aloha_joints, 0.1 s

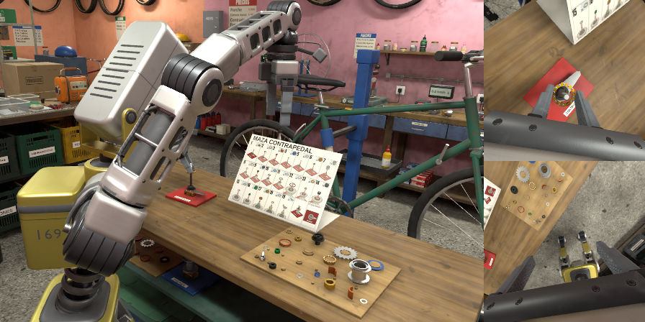R joints 150 -12 -132 39 -15 111 -138, 403 26 497, 0 0 -100, 0 -100 0, 110. L joints 128 108 -110 53 -85 86 -66, 243 733 131, 44 -10 -89, -22 -98 0, 38. Torso joints 407. Base. Camera 167 -807 661, 18 94 -31, 98 -18 3
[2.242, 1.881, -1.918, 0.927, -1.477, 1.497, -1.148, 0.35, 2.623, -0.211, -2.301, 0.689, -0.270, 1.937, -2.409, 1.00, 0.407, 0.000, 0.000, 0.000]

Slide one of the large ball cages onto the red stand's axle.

[2.271, 1.895, -2.053, 0.907, -1.417, 1.406, -1.189, 0.26, 2.621, -0.212, -2.301, 0.682, -0.270, 1.942, -2.410, 1.00, 0.407, 0.000, 0.000, 0.000]
